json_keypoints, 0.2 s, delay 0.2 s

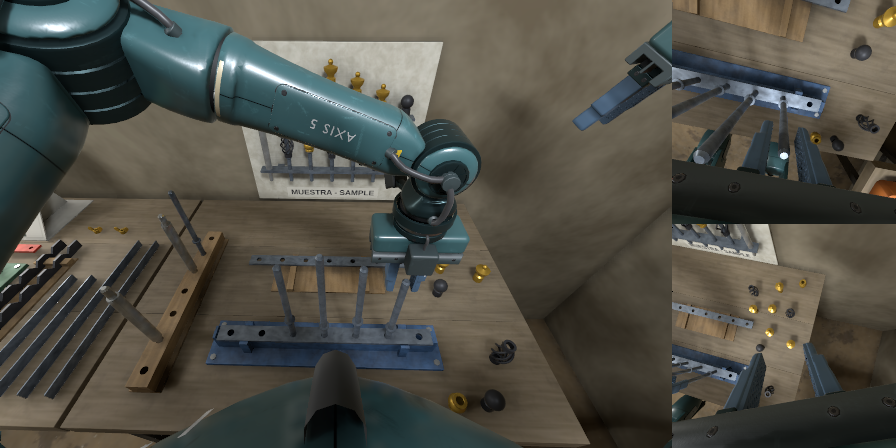R 491 -377 419, 38 18 -91, 42 -91 0, 44. L 342 -102 225, 0 0 -100, -3 -100 0, 26. Base. Head 0 43. Camera 112 0 564, 73 0 -69, 0 -100 0
{"right": {"points": [445.6, -398.0, 528.2, 477.3, -348.0, 419.1, 504.0, -406.0, 418.9]}, "left": {"points": [342.0, -101.4, 345.4, 341.3, -125.0, 225.4, 342.6, -78.6, 225.3]}, "base": [0.0, 0.0, 0.000], "head": [-0.002, 0.755]}

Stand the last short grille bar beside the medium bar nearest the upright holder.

{"left": {"points": [343.8, -97.4, 371.6, 343.0, -121.0, 251.6, 344.3, -74.6, 251.5]}, "base": [-0.2, 0.0, 0.000]}
